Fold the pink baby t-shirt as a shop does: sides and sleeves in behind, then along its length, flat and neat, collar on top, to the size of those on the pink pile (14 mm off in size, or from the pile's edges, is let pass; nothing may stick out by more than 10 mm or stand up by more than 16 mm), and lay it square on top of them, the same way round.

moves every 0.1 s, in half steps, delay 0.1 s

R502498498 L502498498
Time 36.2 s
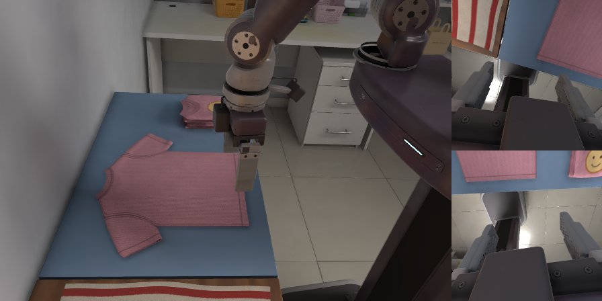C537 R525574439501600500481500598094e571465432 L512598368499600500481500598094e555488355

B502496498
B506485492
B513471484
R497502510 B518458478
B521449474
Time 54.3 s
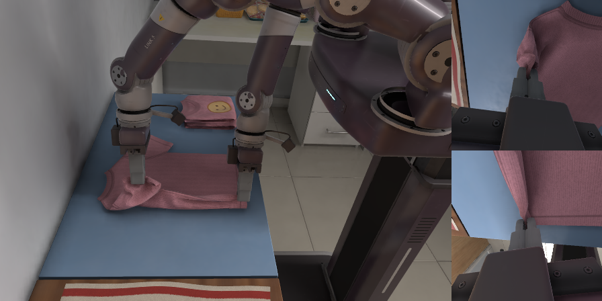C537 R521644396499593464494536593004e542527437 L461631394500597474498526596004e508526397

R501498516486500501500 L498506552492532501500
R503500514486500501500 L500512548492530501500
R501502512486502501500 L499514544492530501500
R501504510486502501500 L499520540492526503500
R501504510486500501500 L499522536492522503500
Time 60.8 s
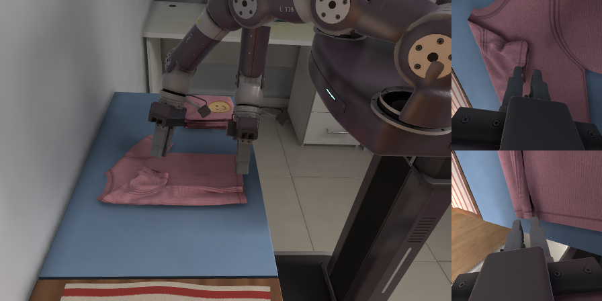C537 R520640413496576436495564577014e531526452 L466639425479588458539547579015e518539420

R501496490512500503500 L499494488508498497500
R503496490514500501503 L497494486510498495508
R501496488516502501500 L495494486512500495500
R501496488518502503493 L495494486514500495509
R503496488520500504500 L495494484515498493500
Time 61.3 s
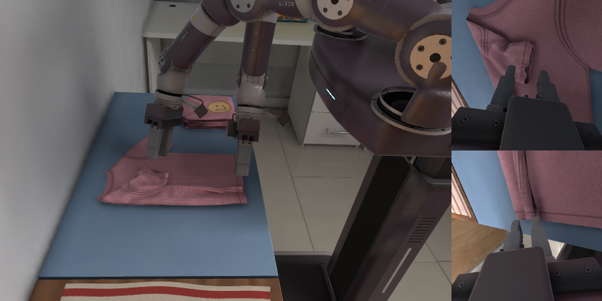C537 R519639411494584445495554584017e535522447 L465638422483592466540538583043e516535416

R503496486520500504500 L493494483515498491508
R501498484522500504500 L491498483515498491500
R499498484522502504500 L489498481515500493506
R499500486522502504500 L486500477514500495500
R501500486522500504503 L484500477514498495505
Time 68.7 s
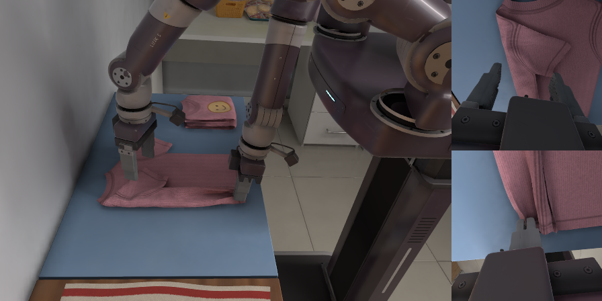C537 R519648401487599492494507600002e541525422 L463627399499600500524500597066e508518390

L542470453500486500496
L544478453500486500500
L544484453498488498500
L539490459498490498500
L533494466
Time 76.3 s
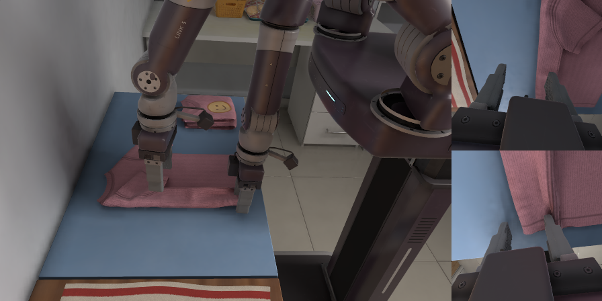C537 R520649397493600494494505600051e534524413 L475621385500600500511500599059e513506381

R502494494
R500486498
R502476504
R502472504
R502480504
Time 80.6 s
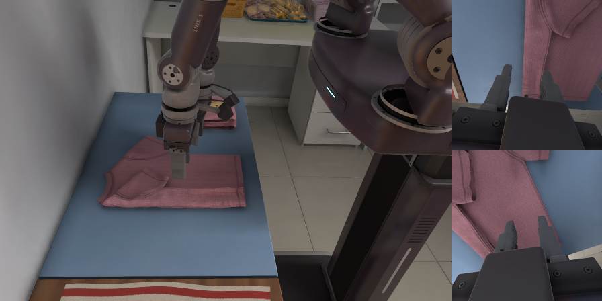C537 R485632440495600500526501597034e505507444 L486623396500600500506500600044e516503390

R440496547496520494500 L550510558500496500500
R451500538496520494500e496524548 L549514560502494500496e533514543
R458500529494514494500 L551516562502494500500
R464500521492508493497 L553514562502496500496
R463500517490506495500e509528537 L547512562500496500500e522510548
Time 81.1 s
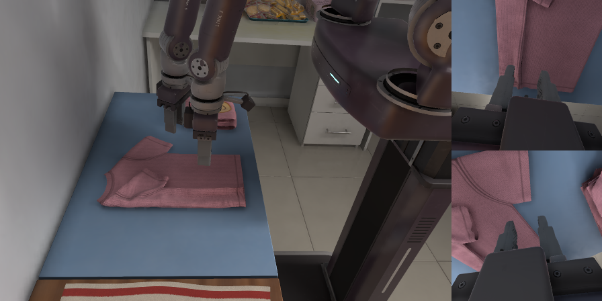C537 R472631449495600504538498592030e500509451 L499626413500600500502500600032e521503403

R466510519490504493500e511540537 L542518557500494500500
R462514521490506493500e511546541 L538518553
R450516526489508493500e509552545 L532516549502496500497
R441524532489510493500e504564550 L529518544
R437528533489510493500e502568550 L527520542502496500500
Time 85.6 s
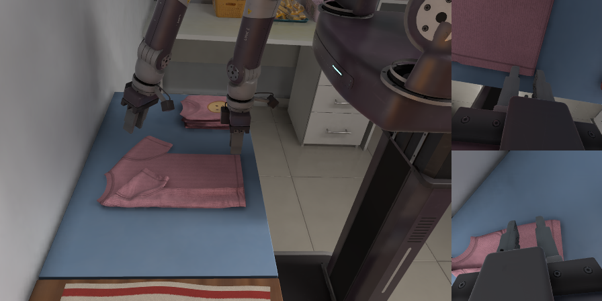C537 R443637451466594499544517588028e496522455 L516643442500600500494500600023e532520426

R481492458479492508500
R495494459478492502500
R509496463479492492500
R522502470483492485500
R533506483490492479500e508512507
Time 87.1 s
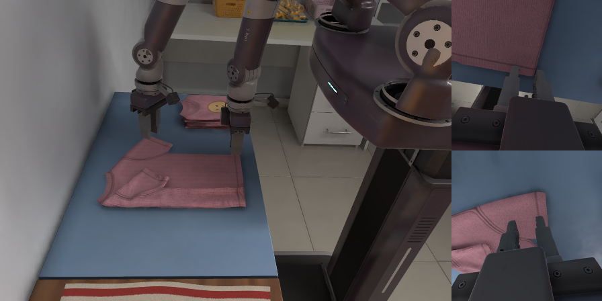C537 R457640454499600496547504588028e497525459 L516642443500600500494500600023e532519426

R511504513508502497500e510514501
Re498496500
Re512514501
Re498496500
Re510514501
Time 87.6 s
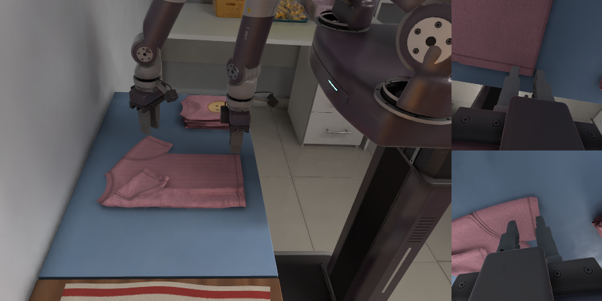C537 R459641456500600500548500588028e497526459 L516643442500600500494500600023e532520426

hold
hold
R506502500 L500500500
R510512501 L502508500
R508516501 L504512500
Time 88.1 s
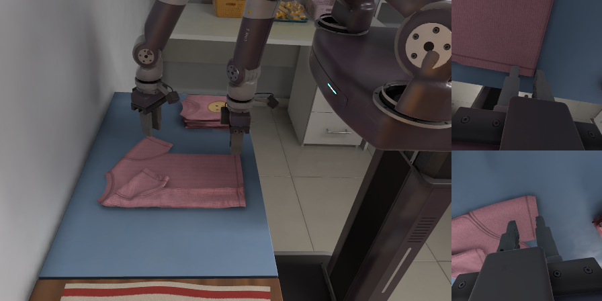C537 R459642456500600500548500588028e497526459 L516644442500600500494500600023e532521426

R508518501 L504514500
R510522501 L504516500
R510520501 L504516502
R508516501 L504514500
R506512500 L504510500
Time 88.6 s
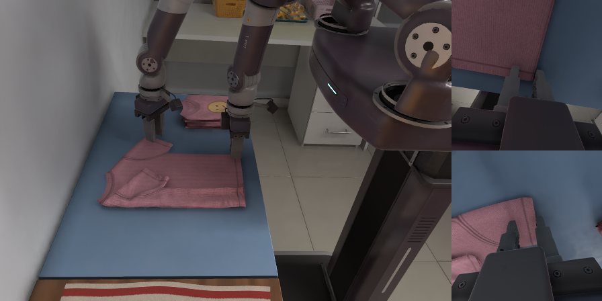C537 R461647456500600500548500588028e497530459 L517648443500600500493500600023e532525427

R504508500
L502502498
hold
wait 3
R502496496
hold
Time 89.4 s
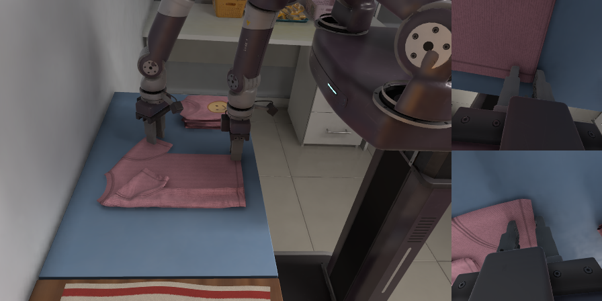C537 R461649456500600500548500588028e497531459 L517649443500600500494500600023e532526428

hold
hold
R502500498
R502502498 L502500498
R502504498 L502502498
R502504498 L502504498
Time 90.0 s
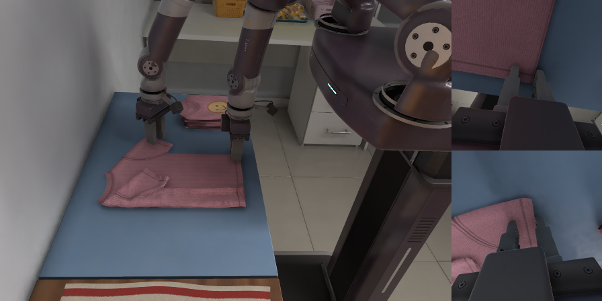C537 R461649456500600500548500588028e497532459 L517649443500600500494500600023e532526428

R502502498 L502504500
R502502498 L502504500
R502504498 L502502498
R502504498 L502502498
R502504498 L502504498
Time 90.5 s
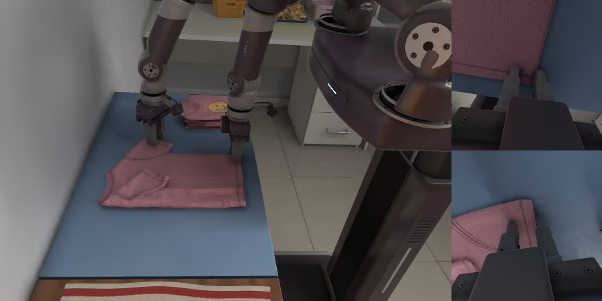C537 R461650456500600500548500588028e496533459 L517650443500600500494500600023e532527428

R502504498
R502504500
hold
R502504498
hold
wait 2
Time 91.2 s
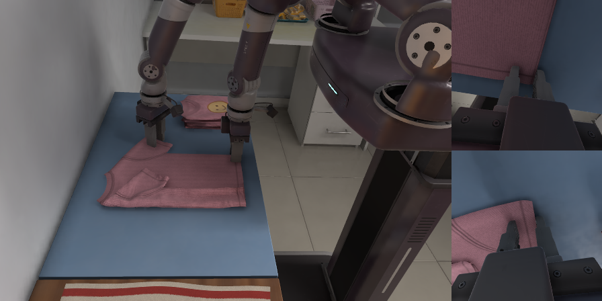C537 R461651456500600500548500588028e496534459 L517650443500600500494500600023e532527428

R502504498500500502496
R500504496
R500504494500500500493 L502502496500500500496
R500502494
R500504494500500500496 L502504494500500500493
R498504494 L500504494
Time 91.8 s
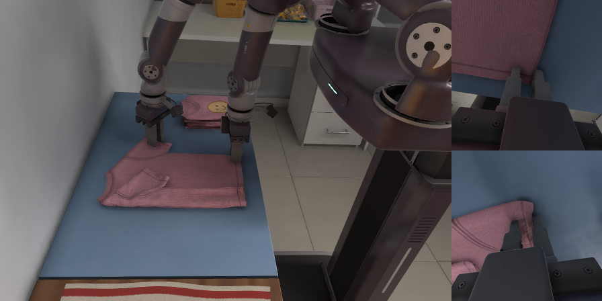C537 R460651455500600500548500588016e496534458 L517650443500600499494501600016e532527428

R500502494500500500495 L501504492502500500496
R501504492 L503502492
R501504492500500500497 L503504492500500500497
R499504492 L503504490
R498504494500500500497 L503502490500500500497
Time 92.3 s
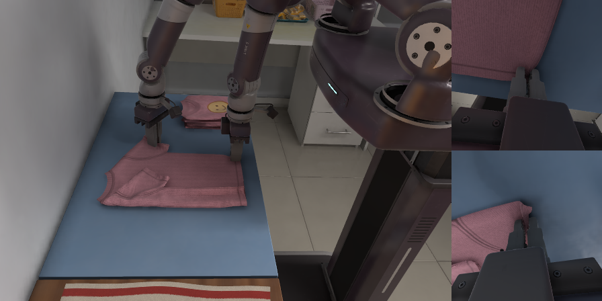C537 R460651454500600500548500588009e497534457 L517650442500600500494500600008e531527427

R500502494 L503502490
R500502494
L502504494
R502504496
R502504498500500500490 L502504496500498500490
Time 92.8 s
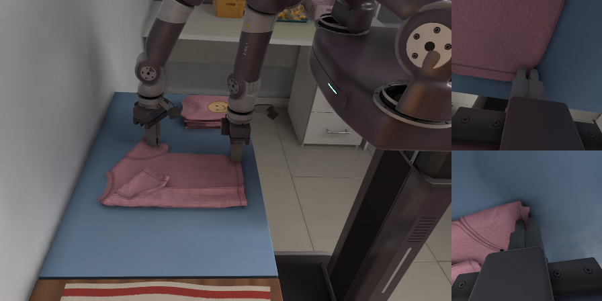C537 R459651454500600500548500588006e497535457 L517650441500600500494500600005e531527427

hold
L502502496500500500500
hold
L502504496
R502502498
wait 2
R502494496 L502500496502500500500
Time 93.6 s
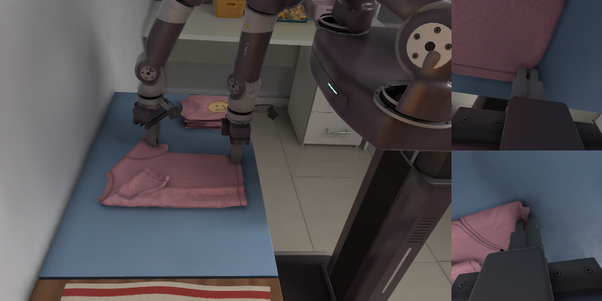C537 R459651454500600500548500588005e497535457 L517650441500600500494500600004e531527427

R502484496504498500500 L502496496506500500500
R502476494506496498500 L502494496508500501500
R503472492506496496500 L502490494510500501500
R503468486506494496500 L502486494510500501500
R505468482506492496500 L502486494510500503500
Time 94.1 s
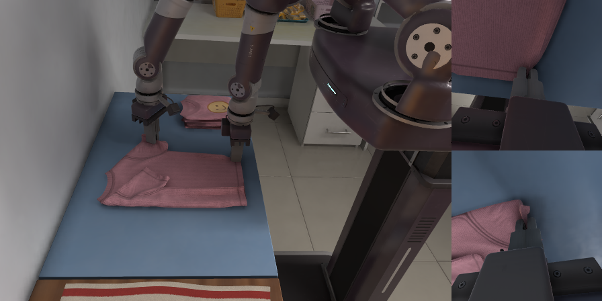C537 R460645452502600504545495589005e497530455 L517649440499600507494493600004e532525422

R504468480506488496500 L503486492512500503500
R504468476506484496500 L503486490512500501500
R504468470508482497500 L503486488512500501500
R505470464508480497500 L503488486512500501500
R505472460508476497500 L503488486514500501500
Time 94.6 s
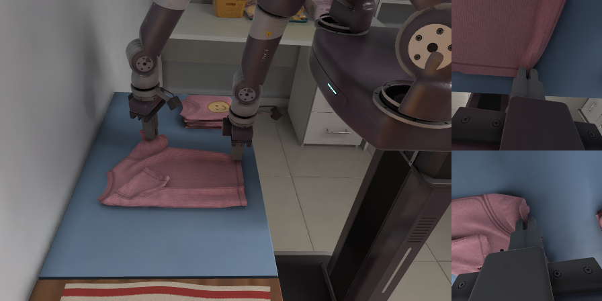C537 R460638445504599511532488594005e499525448 L517645438498598517494483598004e538524411

R503474456508474499500 L503488484514500501500
R504476452510472499500 L503488482514500501500e519504457
R506480450510470499500 L504490480514500501500e511500463
R506484448510468499500 L506492480516500501500e504498468
R506488448508466499500 L504494480516500503500e498496474
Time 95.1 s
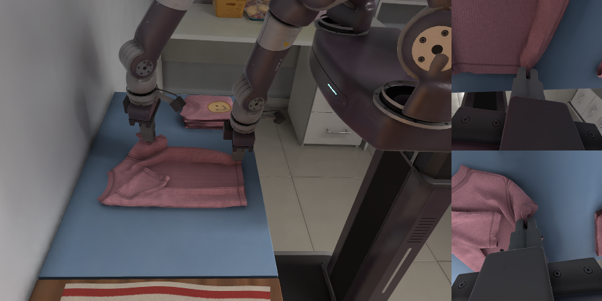C537 R461632433501598520506480598005e503523438 L518643433497595530494470595004e543525400

R506492446508466501500 L503494482514500503500
R504496446510466501500 L501496482514498503500
R506502448510468503500 L501498482514498503500
R506506448508468503500 L501500482514500503500
R506510452508470503500 L501502482514500501500
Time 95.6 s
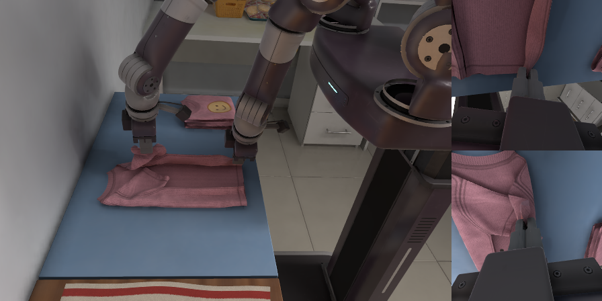C537 R461632419493596527478472593004e507526427 L518642428494591542494458591004e541524394

R505512456508472503500 L501502484514500503500
R505516460508476503500 L503504486514500503500
R505520464508478505500 L503506488514500503500
R502522470508480505500 L503508490512500501500
R502524474506482504500 L503508492512498501500
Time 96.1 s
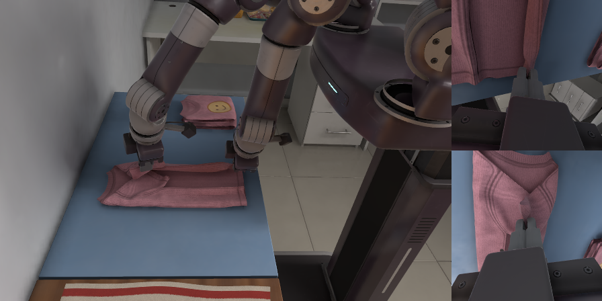C537 R462637409484593532459464584004e512534419 L518644425493585553495447585004e538528389

R504524480506486504500 L502508494512498501500e483518487
R503524484506490504500 L502508494512500503500e479518486
R503524490506492504500 L502508496510500503500
R502524494506494502500 L502508498510500501500
R502522494506496504500 L500506500510500501500
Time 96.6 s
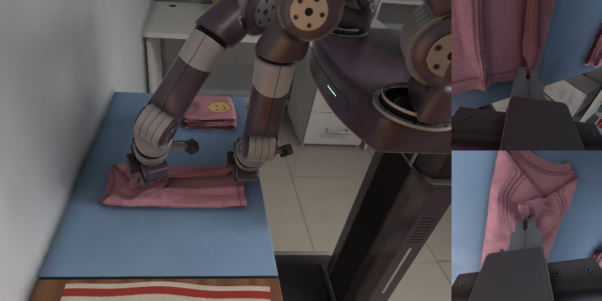C537 R462643405478591536453458578004e515543416 L518646423491579561495439579004e534532385

R502520498 L502506500508500501500e485516493
R502510500502498502500e504514500 L502504500e486510497
hold
R502498500
hold
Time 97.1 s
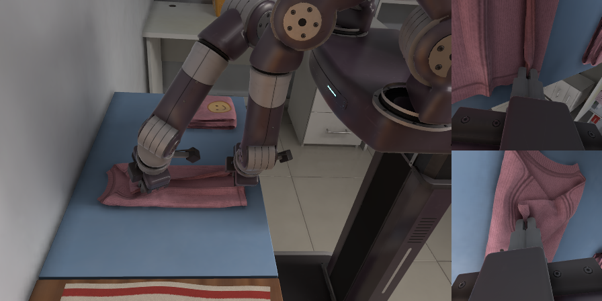C537 R462646405477590537453456577004e515547415 L518647423491577563495436577004e532535384

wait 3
R500498504 L502498504
L502500504
L500500504
hold
hold
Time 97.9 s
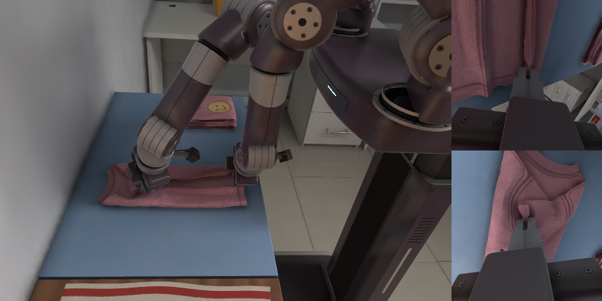C537 R462646405477590537453456577004e515548416 L518648423491577563495436577004e532535385

hold
R502498502496500498510
R502498502492500495511
R502498500490500495500
R504498498488500495500
R507498492489500493500
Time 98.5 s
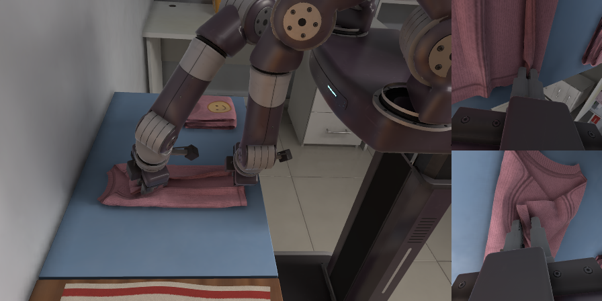C537 R462646405479592532452462579015e514545417 L518648423491577563495436577004e532535385

R511498487489500491500
R513498483489500491500
R513500483487500493500
R514500481489500493500
R514498481490500495500
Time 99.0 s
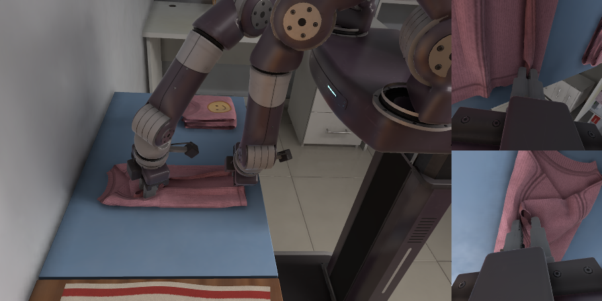C537 R465647401486596522450474582015e513543418 L518648423491577563495436577004e532535385

R513496483490500495500
R513494485490500495500
R511488487492500493500
R509482489492500495500
R506474494492500495500
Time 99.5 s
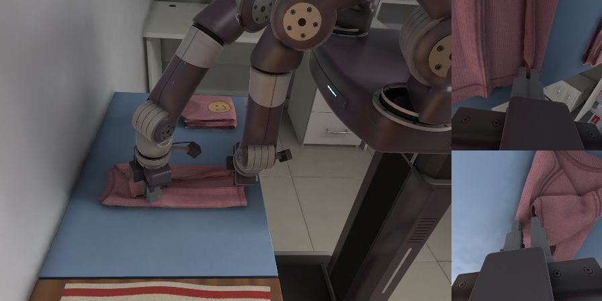C537 R467645396491598515448482584015e513539418 L518648423491577563495436577004e532535385

R504468498490500495500
R500464506490500493500
R497464512492500493500
R497476510
hold
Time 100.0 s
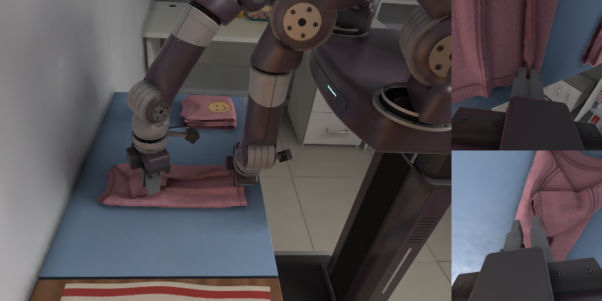C537 R467637397495600507448491585015e511531421 L518648423491577563495436577004e532535385

R502498502
hold
R500498502500500500506
R495498508498500500500
R491498513498500500508
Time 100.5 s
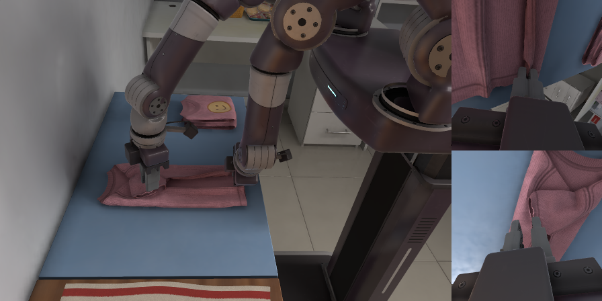C537 R467637397495600507448491585021e511531421 L518648423491577563495436577004e532535385

R486500519496498500500
R482500523496498498511
R480502525496498498500
R480504525496498498511
R482506525496498498500
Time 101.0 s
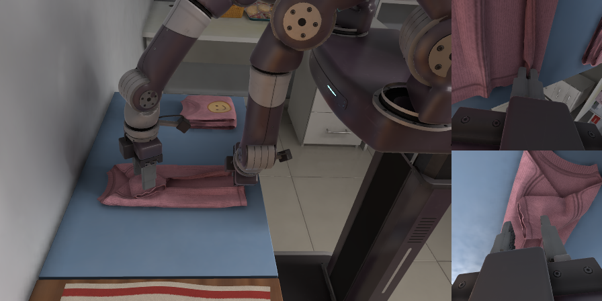C537 R462638402497600504446495584051e507532426 L518648423491577563495436577004e532535385

R480506525496498498512
R482508523496498498500
R484510523496498498503
R488514519
R489518517498500500500
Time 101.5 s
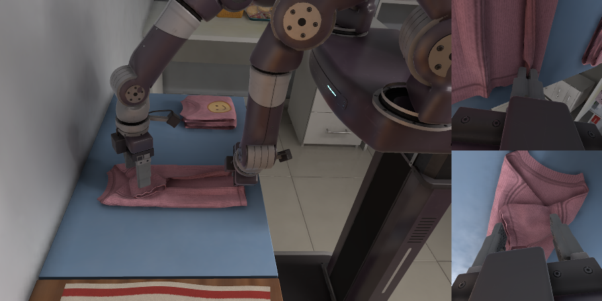C537 R457640408500600501445499583066e504537431 L518648423491577563495436577004e532535385

R491524515
R493528513
R495528510 L502498500
R497522508
R500512504
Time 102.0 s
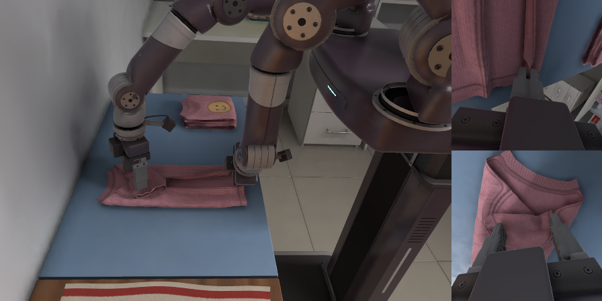C537 R455647411500600500445500583066e504545433 L518647423491577563495436577004e532535385

R502504502
hold
hold
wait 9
R502500500
R502502500
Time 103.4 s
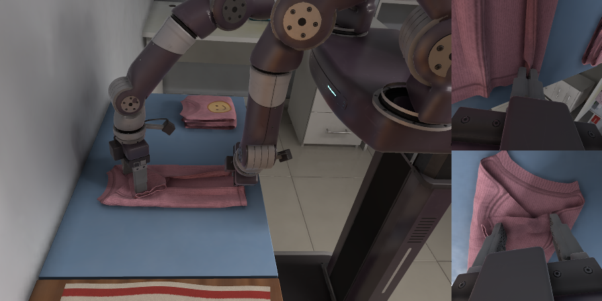C537 R455648412500600500445500584066e504546433 L518647423491577563495436577004e532535385

R502504500
hold
R502500502
R502500502500500500505
R502498500
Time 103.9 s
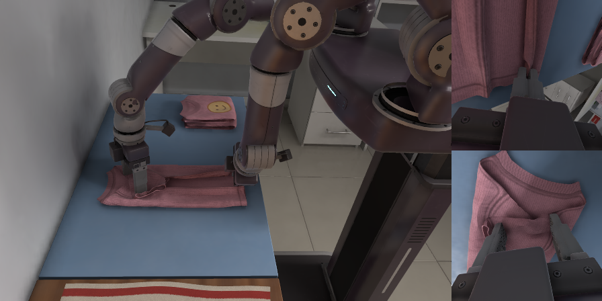C537 R455649412500600500445500584066e504547433 L518647423491577563495436577004e532535385

R504498496500500500509
R506498494
R506498496500500500504
R504498496
R504498496
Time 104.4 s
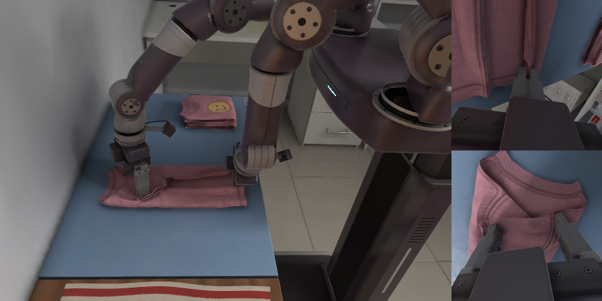C537 R456649411500600500445500583080e504547433 L518647423491577563495436577004e532535385

hold
hold
R502492500
R502486500
R502476500
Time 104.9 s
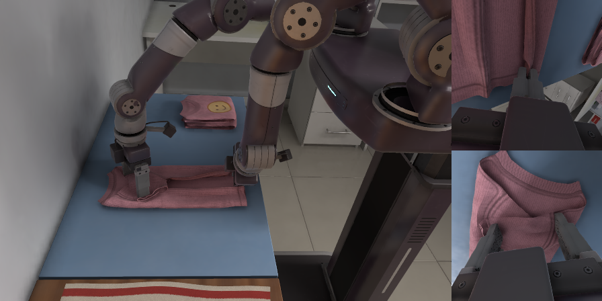C537 R456648410500600500445500584080e504545432 L518647423491577563495436577004e532535385

R502468502
R502458500
R504456502
R502470500
hold
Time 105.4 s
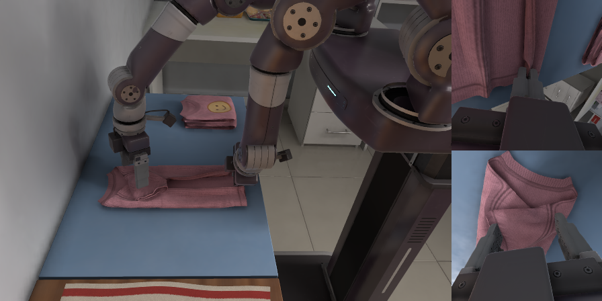C537 R456640410500600500445500584080e504536432 L518647423491577563495436577004e532535385

R502498500
hold
R502498502500500500497
R504496506500498500497
R505494514500494500500
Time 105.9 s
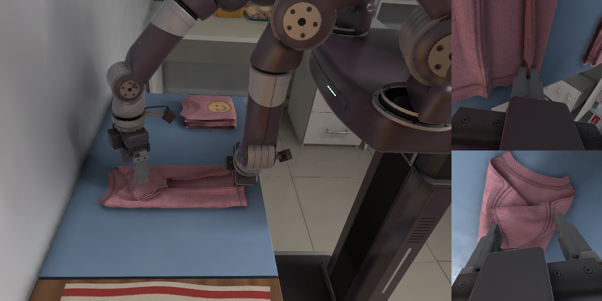C537 R456639410500600500445500583077e504536432 L518647423491577563495436577004e532535385

R504492522500492500500
R504490526500492500495e497492510 L502500500498500498500e488498505
R504488526500492502500 L502500500496502498500
R508490531500490500496
R505486533500490500500 L502496502498502498500
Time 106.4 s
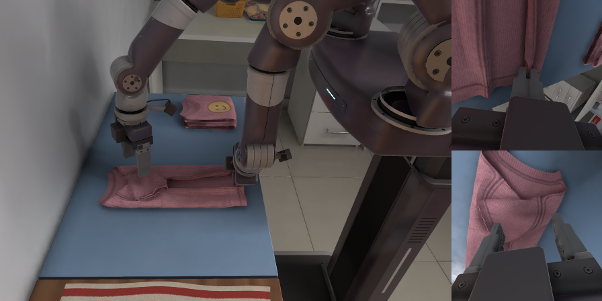C537 R457638416499600500439500579068e503531436 L518648423492578562495438578004e531534385

R507488535500490500496 L504498500498502496500
R507488535500488500500 L502500500492504493500
R507488537502486500495 L502500500485504491500
R509488537502486500500 L502500500481506488500
R511488537500486500496 L502500500479508486500
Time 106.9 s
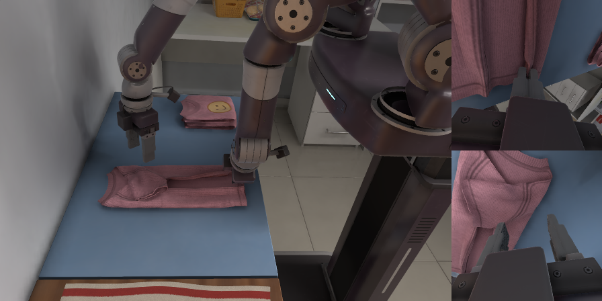C537 R458635425499600500431500572059e502524441 L518648423499583556494444583004e529531389

R513488537500486500500 L502500500477508484500
R513490535500486500495 L502500500475508484500
R513490535502486500500 L502498500475508484500
R515492533502484500500 L502498502475508484500
R516492531500484500500 L502500500475506488500
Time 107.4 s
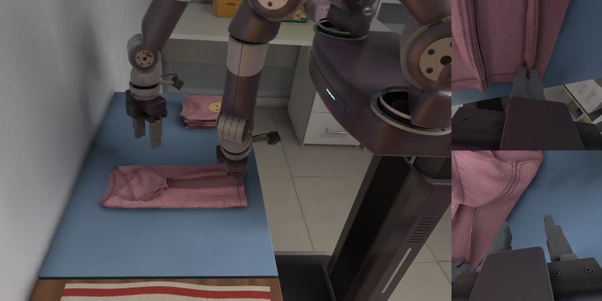C537 R461633434499600500422500562050e502519446 L518648423514592538494463593004e521527398

R518494529500484498495 L502500500472502496500
R518494527500484500500 L502500500472500502500
R520494528502484500500 L504500500470498504500
R520494528502484500500 L504500498472498504500
R520494528500484500496 L502500496472500504500
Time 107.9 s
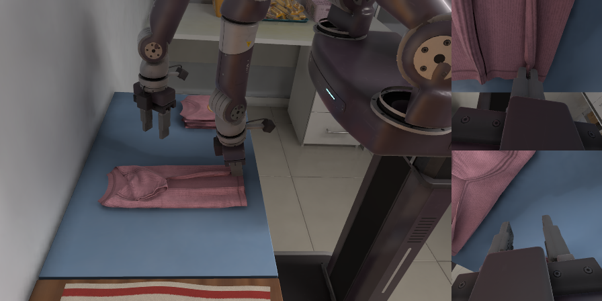C537 R465631442499600500414500550045e502514450 L518648424516598514494487599004e519523411

R520494526500486500500 L502500496477500506500
R522496526500484500500 L502500498483500509500
R524496524502484500500 L502498498491498511500
R522494522502486500496 L502498498495498512500
R523494520502486500500 L500498498497500510500
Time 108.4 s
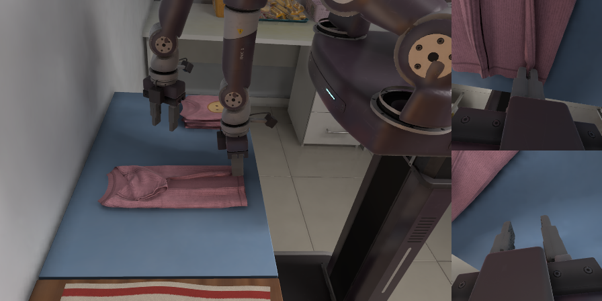C537 R470631449499600500407499538037e502511454 L518648423510600499494502600004e520522419

R523496520500486500500 L502500498497500510500
R523496520500486498500 L502500498497500508500
R523496518500486500496 L502500498497500508510
R523496514500486500500 L504500494498500506506
R523498514500488500500 L503500492498500506500
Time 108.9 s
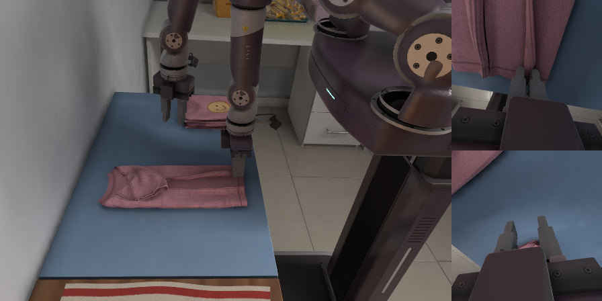C537 R476630454499600499403500525033e503508457 L518648423502600497494503600014e521521422

R521498512502490500500 L503498492498500504505
R521498510502490500500 L503498492
R519498508500490500500 L503494490
R519498508500490500497 L501490488
R517498507500492500500 L503484490
